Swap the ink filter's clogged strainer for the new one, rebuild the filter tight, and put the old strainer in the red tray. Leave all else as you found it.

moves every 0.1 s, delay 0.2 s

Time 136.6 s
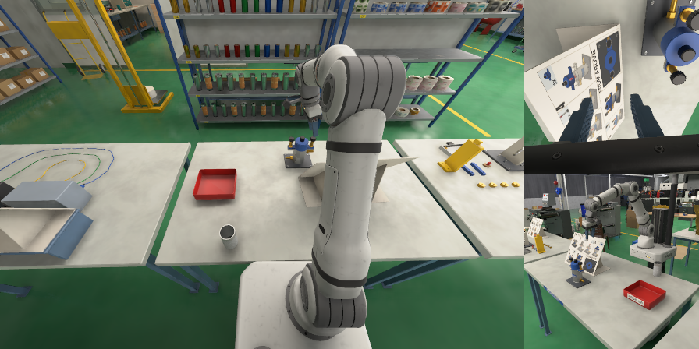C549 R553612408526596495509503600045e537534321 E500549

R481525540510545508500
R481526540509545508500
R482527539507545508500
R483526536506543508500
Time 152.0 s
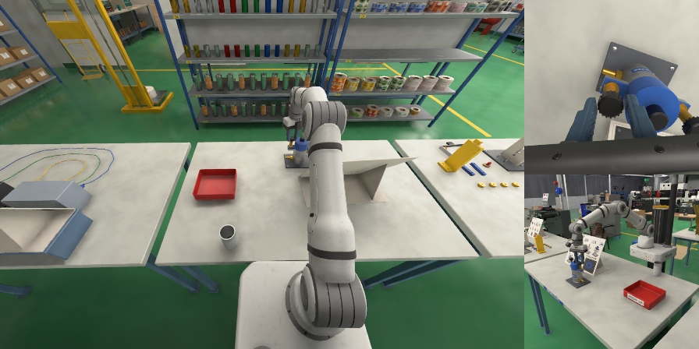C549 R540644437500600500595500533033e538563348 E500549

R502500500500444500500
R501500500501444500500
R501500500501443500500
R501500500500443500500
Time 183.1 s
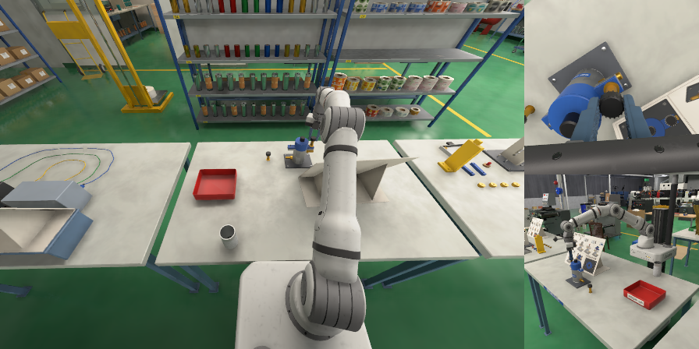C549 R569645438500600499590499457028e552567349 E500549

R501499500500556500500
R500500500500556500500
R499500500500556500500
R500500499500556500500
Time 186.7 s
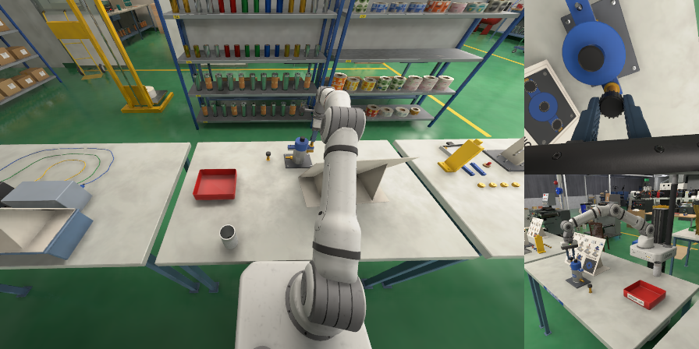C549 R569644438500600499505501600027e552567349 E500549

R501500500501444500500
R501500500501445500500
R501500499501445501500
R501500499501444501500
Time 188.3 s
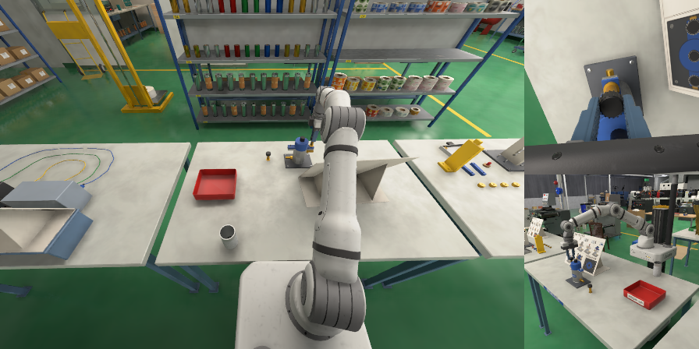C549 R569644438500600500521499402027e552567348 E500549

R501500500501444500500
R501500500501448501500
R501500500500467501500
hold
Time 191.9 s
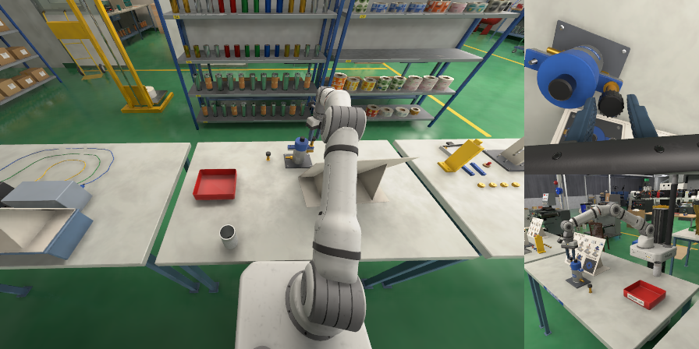C549 R569644438500600500597500526036e552566348 E500549

R501499500500448500500
R501499500500444500500
R501499500501444500500
R501499500501444500500
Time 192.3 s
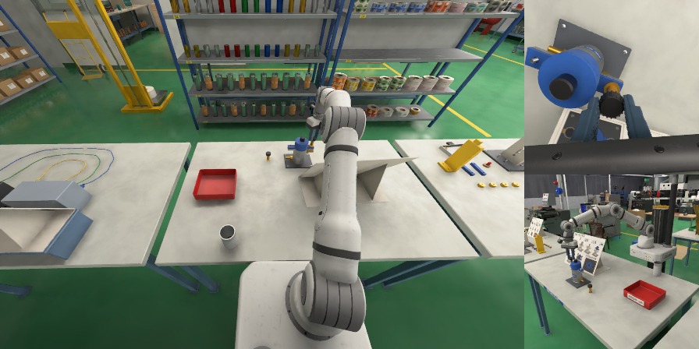C549 R569644438500600500570500572028e552567349 E500549

R501499500501444500500
R501499500501444500500
R501499500501444500500
R501499500501444500500
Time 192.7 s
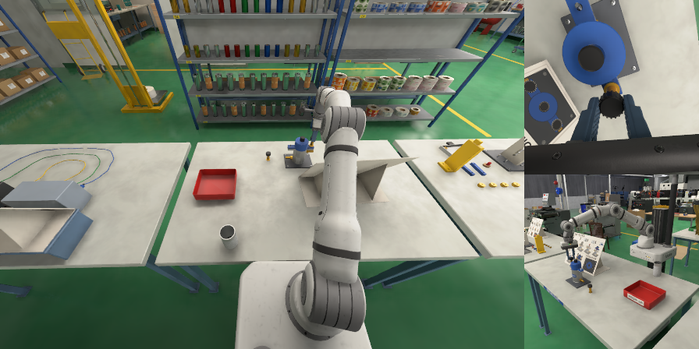C549 R569644438500600500504500600028e552567349 E500549

R501499500501445500500
R501499500501445500500
R501499500501444500500
R501499500501444500500
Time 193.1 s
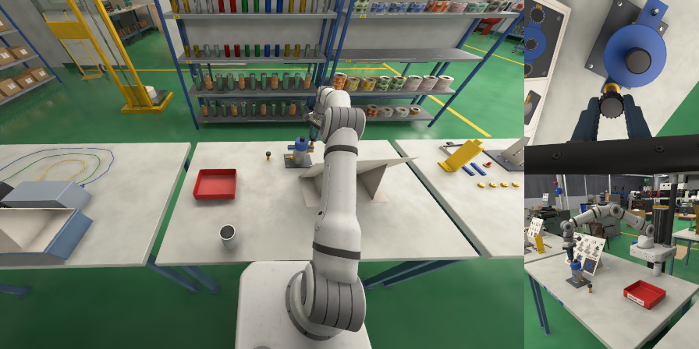C549 R569644437500600499430501571028e552567349 E500549

R501499499501444501500
R501499499501444501500
R501499499501445501500
R501499499501445501500
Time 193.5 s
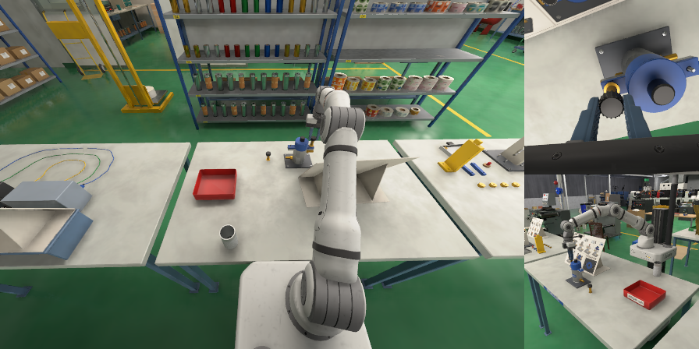C549 R569644437500600499400500496028e552567348 E500549

R501499499500444501500
R501499499500444500500
R501499499500444500500
R501499499500445500500
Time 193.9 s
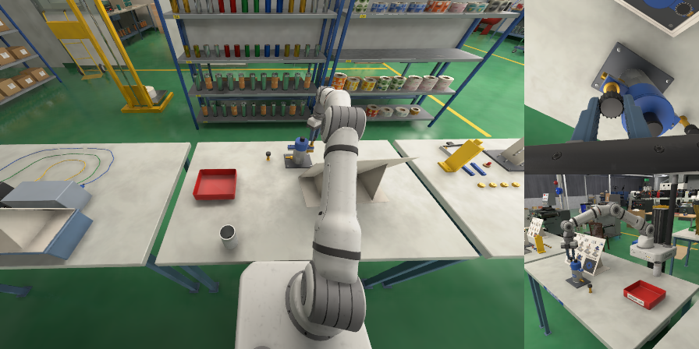C549 R569644438500600500443500418028e552566348 E500549

R501499499500445500500
R501499499500444500500
R501499499500444500500
R501499500500444500500
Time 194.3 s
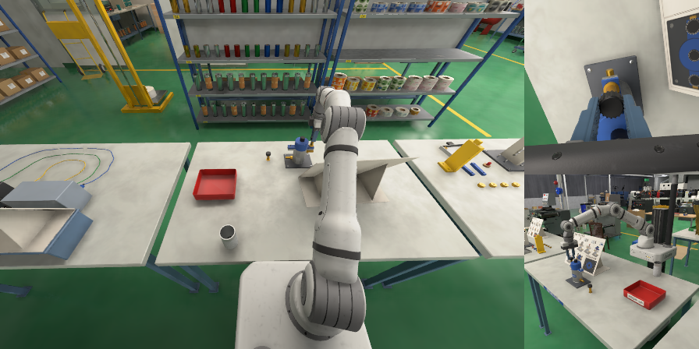C549 R569644437500600500511500401028e552567348 E500549

R501499500501444500500
R501499500501448500500
R501499500500468500500
R501499500500488500500
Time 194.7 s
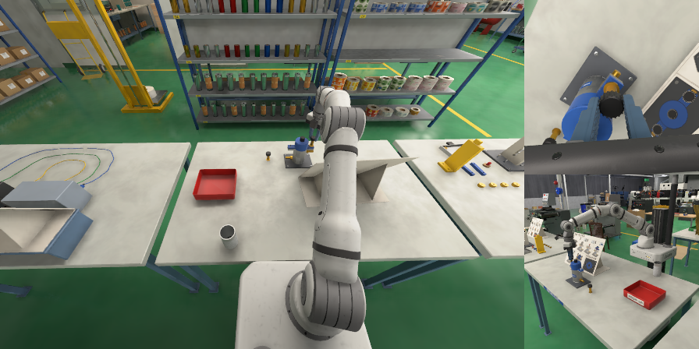C549 R569644438500600500581499441028e552567348 E500549

hold
hold
R501499500500524500515
R501499500500547500508
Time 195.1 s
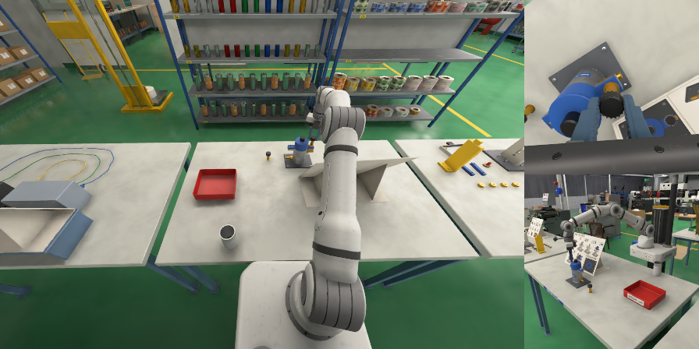C549 R569644438500600499591499458028e552567349 E500549

R501499500500556500500
R501499499500556500500
R500500499500556500500
R499500500500556500500
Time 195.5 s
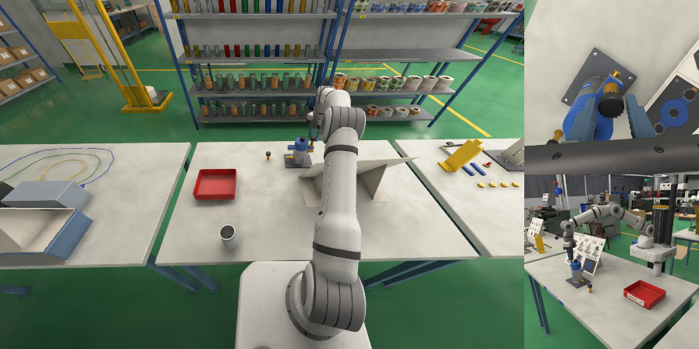C549 R569644438500600500538500408036e552567348 E500549

R499500500500556500500
R500500500500556500500
R500500499499555500500
R500500499499555500500
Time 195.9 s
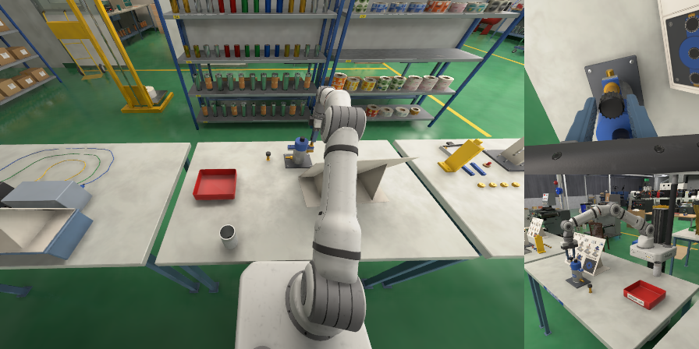C549 R569644438500600500467500405036e552566348 E500549

R500500500500556500500
R500499500500556500500
R500499500500555500500
R500500500500555500500
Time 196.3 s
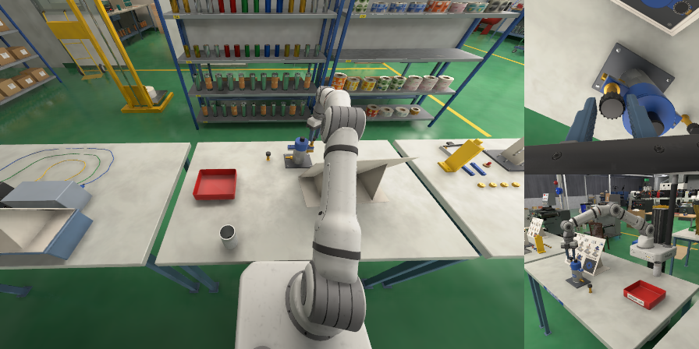C549 R569644438500600500405500470036e552567348 E500549

R500500500500556500500
R500499499500556501500
R500500499500556501500
R500500500500556500500
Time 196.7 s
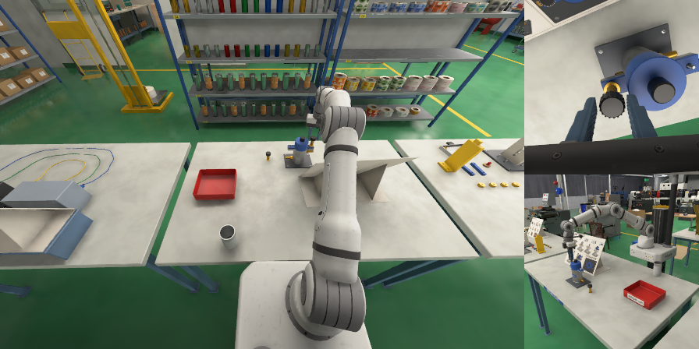C549 R569644438500600500413500549036e552566348 E500549

R500500500499555500500
R500499500499555500500
R500500500500556500500
R500500500500556500500
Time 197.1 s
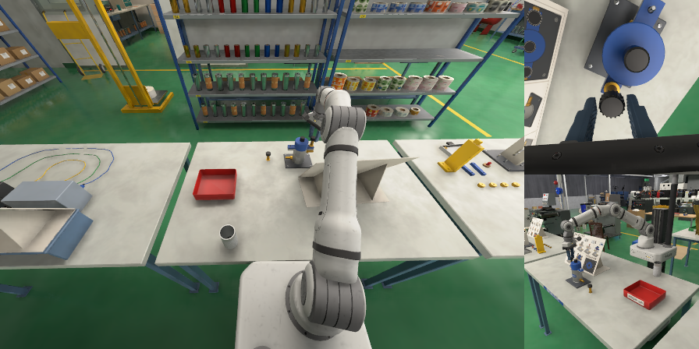C549 R569644437500600500467500594036e552567349 E500549

R500499500500555500500
R500499500500555500500
R500499500500556500500
R500500499500556500500
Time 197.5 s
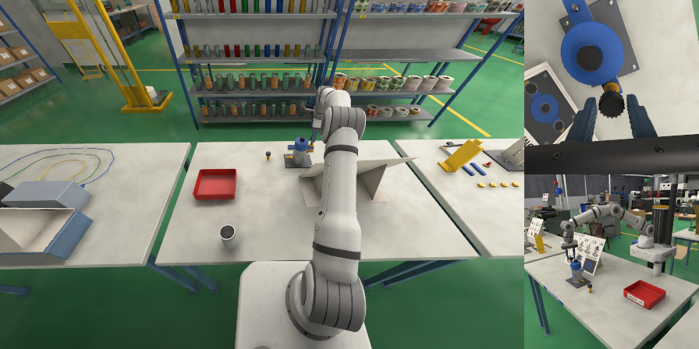C549 R569644438500600500556500583036e552567348 E500549

R500500499500555500500
R500500500499548500465
R500499500500510500500
R500500500500468500500
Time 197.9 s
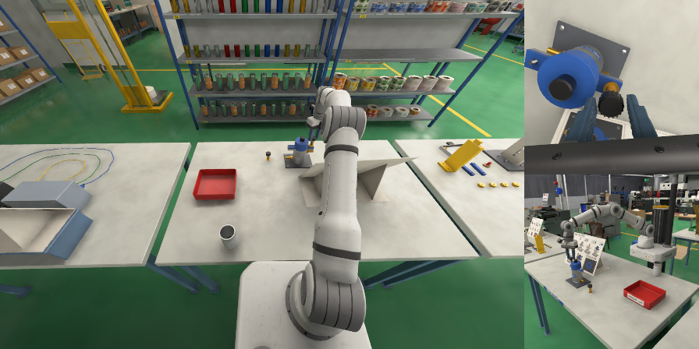C549 R569644437500600500596500526036e552567348 E500549

R501499500501447500500
R501499500501444500500
R501499500500444500500
R501499500500444500500
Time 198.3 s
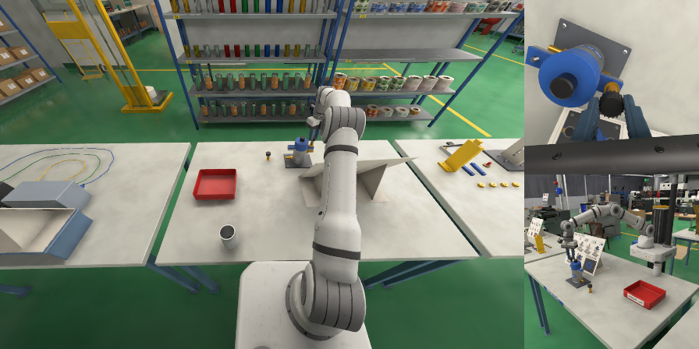C549 R569644438500600500576500565028e552567348 E500549

R501499500501444500500
R501498500501444500500
R501498500501443500500
R501498500501443500500
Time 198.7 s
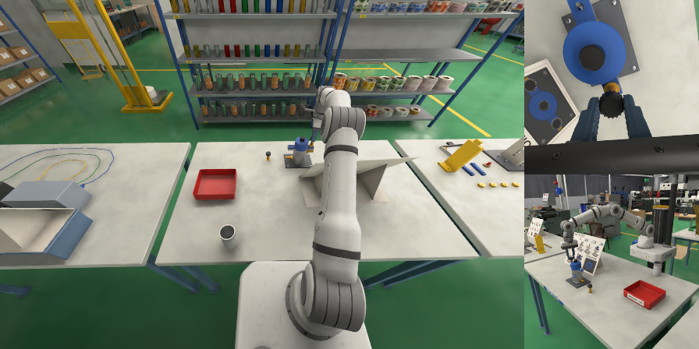C549 R569644437500600499504501600028e552567349 E500549

R501498500501444500500
R501498499501444500500
R501498499501444501500
R501498499501444501500
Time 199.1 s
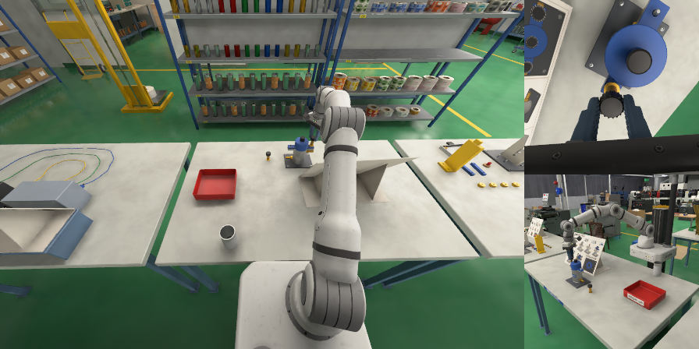C549 R569644437501600499421501562028e552567348 E500549

R501497499501444501500
R501497499501444501500
R501497499501444501500
R501497499500444500500
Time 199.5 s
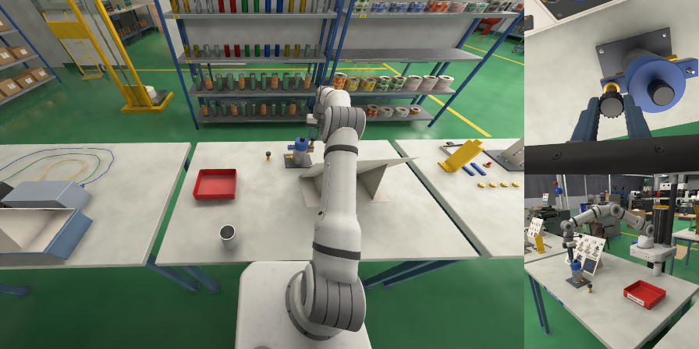C549 R569644437500600500400500494028e552566348 E500549

R501497499500444500500
R501497499500444500500
R501498500500444500500
R500499500500443500500
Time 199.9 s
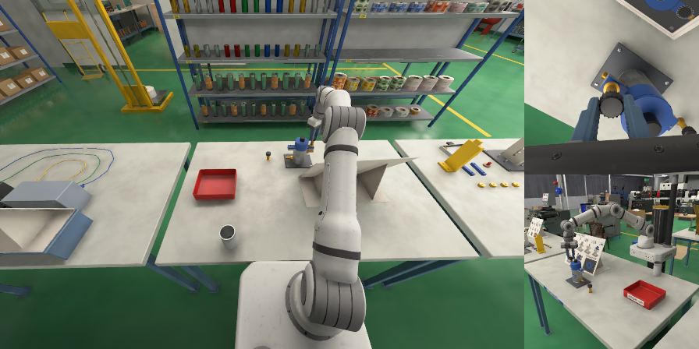C549 R569643438500600500437500422028e552566348 E500549

R500499499501443500500
R500499499501448500500
R500499500500467500500
R500500500
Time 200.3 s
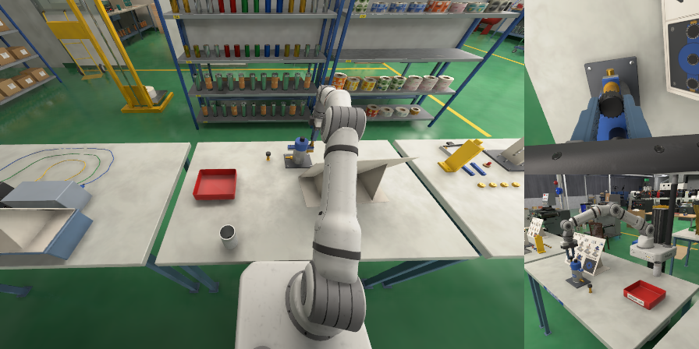C549 R569643437500600500516500401028e552566348 E500549

hold
hold
hold
hold
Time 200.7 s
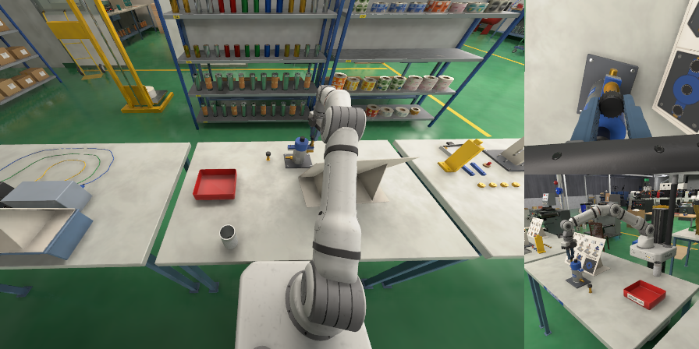C549 R569643438500600499534500406028e552567348 E500549

R500486500501498500500
R500472499501495500500
R497458496500492500500
R493455491500490500500
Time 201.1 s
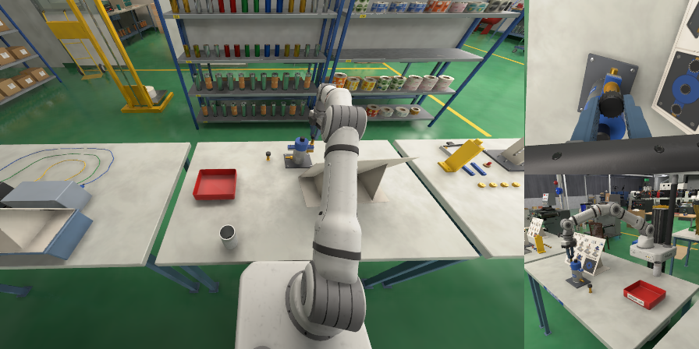C549 R569637437500600500537500407028e552564347 E500549

R483466483500490500500
R473485474500490500500
R464506473500489499500
R460522476499488500500
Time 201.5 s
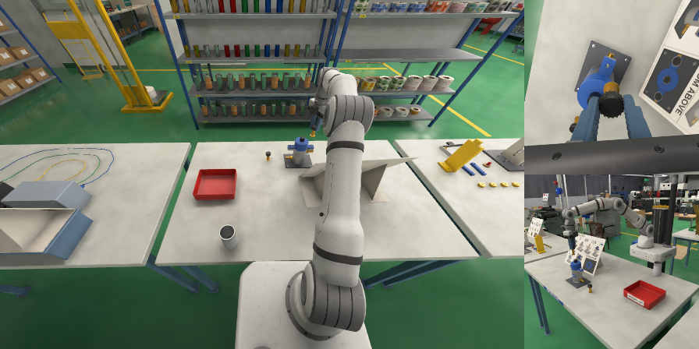C549 R560625429500600501552501415028e548553340 E500549

R459532481499488500500
R460537487500488500500
R461539492500488500500
R462540496500488501500
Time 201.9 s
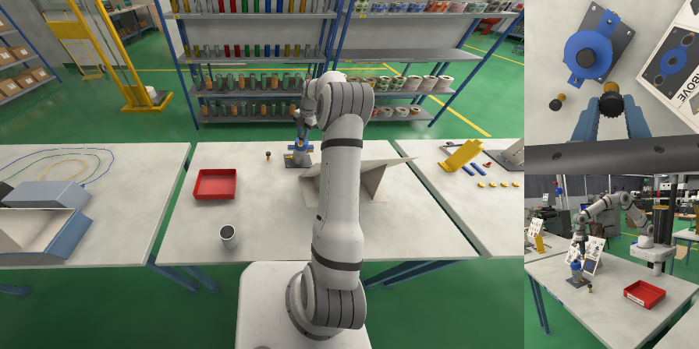C549 R543639422501600500567500426028e540547336 E500549

R463542500500488501500
R463542504500489500500
R465543507500489500500
R468541509501489500500
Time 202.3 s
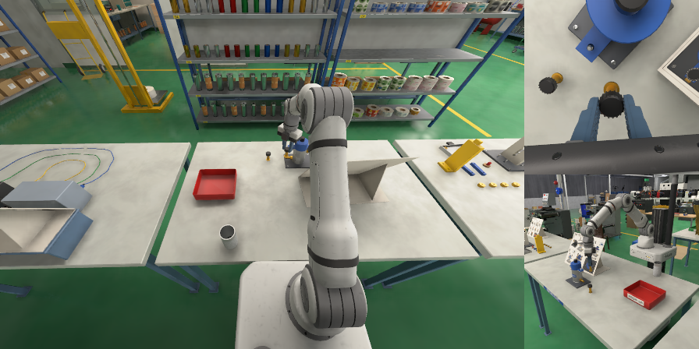C549 R527657423500600499579499439028e532553341 E500549

R476534509501490500500
R484525507500493500500
R493514504500496501500
hold
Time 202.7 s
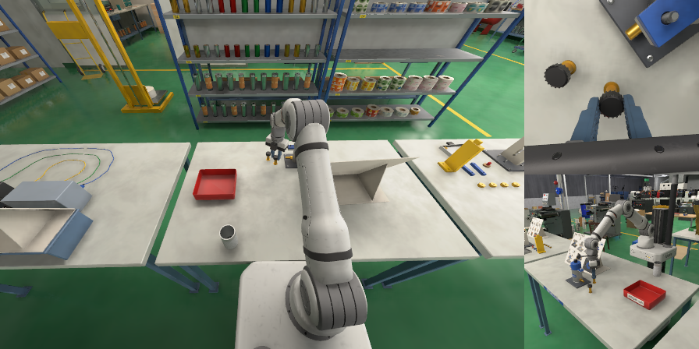C549 R518671427501600499586499449028e526564348 E500549

hold
hold
hold
hold
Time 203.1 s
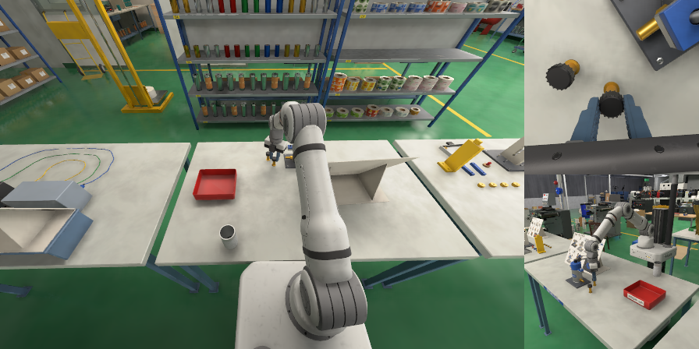C549 R518671427500600500586500450028e526564348 E500549

R499503500
R499508500
R500509500
R500506499
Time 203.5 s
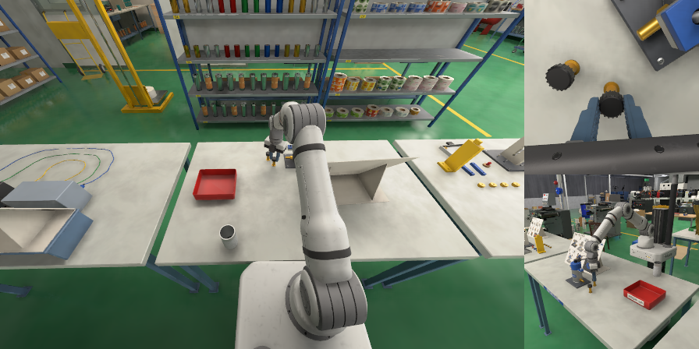C549 R517673427500600500586500450028e526565349 E500549

R500503499
R500502499500501500515
R500501500500501500511
R500501500500500500500
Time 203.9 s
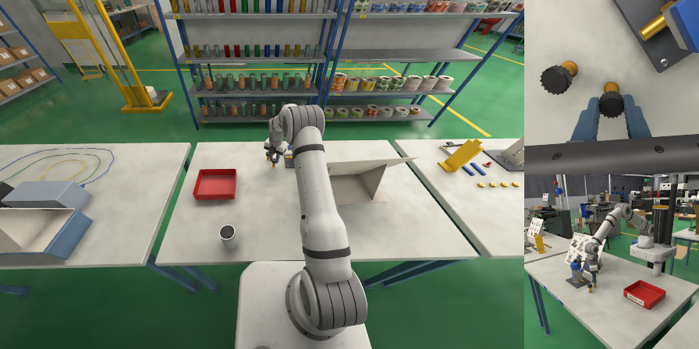C549 R518674427500600500586500449028e526566349 E500549

hold
hold
hold
hold
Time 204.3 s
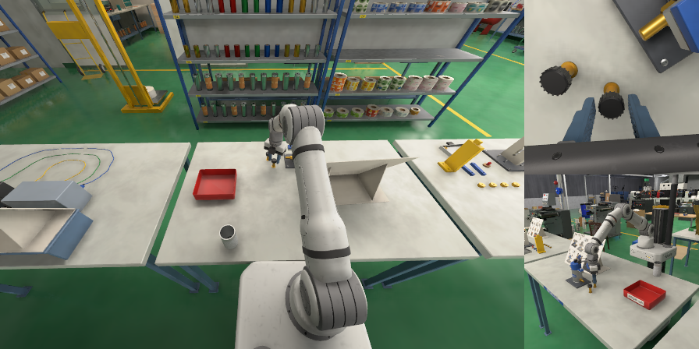C549 R517675427500600500586500449039e526566349 E500549

hold
R500489500
R501478500501500499500
R504468502506500496500
R507464504511500494500
R512462505514500492500
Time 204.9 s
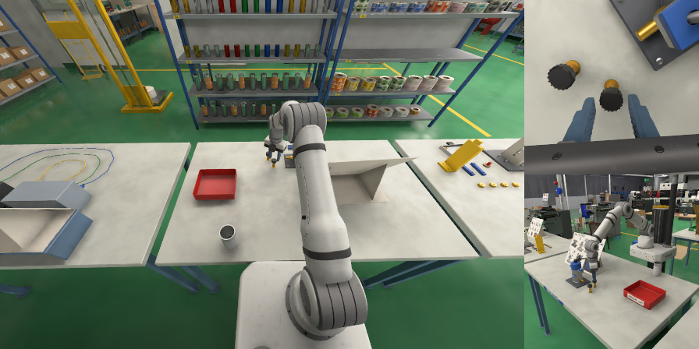C549 R519665428504600506586500449039e526561346 E500549

R518463506515500491500
R523465508515500491500
R527468509515501491500
R530470510515501491500
